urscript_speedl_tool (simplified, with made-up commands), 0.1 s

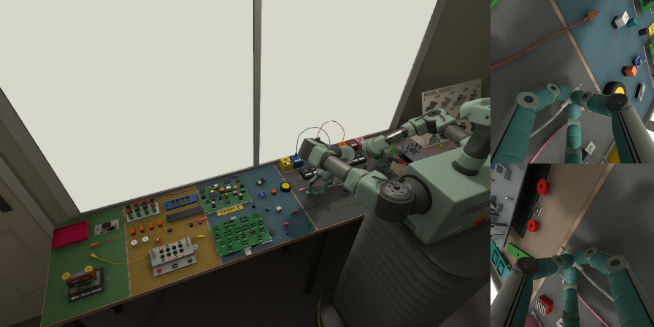R 734 1068 1136, 60 77 22, -72 64 -27, 4, tips 0 -6 142, 11 3 145, -11 3 145. L 299 1067 974, -60 77 -23, -72 -64 -28, 3, tips 0 6 142, 11 -3 145, -10 -3 145. Base. Camera 1099, -1 67 74, 100 2 0

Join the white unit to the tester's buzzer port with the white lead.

right: speedl(in_tool([0.001, -0.033, -0.051, -0.14, 0.01, -0.02]), a=5)
right: rq_move(255)
right: set_thumb([0.000, 0.000, 0.000])
right: set_index([0.000, 0.000, 0.000])
right: set_middle([0.000, 0.000, 0.000])
left: speedl(in_tool([0.002, 0.033, -0.049, 0.14, 0.00, 0.01]), a=5)
left: rq_move(255)
left: set_thumb([0.000, 0.009, 0.012])
left: set_index([0.000, 0.000, 0.000])
left: set_middle([0.000, 0.000, 0.000])
set_base([0.000, 0.000, 0.00])
